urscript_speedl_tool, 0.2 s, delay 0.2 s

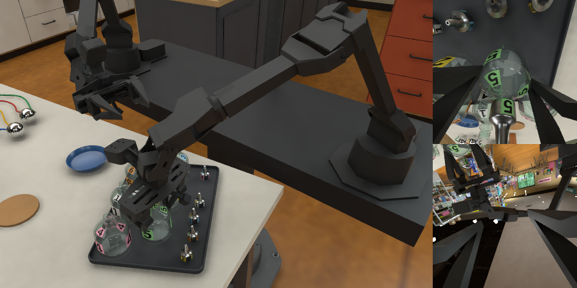R -172 357 620, 72 0 -69, 69 1 72, 66. L -121 513 465, -18 98 11, -54 -1 -84, 64. Camera 564, 0 59 81, 100 0 0

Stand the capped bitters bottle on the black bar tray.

speedl(in_tool([0.000, 0.000, 0.000, 0.00, 0.00, 0.00]), a=5) # right
rq_move(0) # right
speedl(in_tool([0.002, -0.003, -0.005, 0.03, 0.02, 0.00]), a=5) # left
rq_move(0) # left
